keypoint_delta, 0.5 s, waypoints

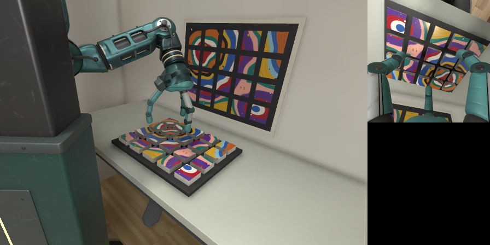R -15 229 539, 0 100 0, -60 0 80, 117, tips 0 -64 154, 63 36 154, -56 32 154. Base. Camera 1194, 2 41 91, 100 -6 0

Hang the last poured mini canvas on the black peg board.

R500500500514500481486500519t500487500i510506499m488507500 B500500500
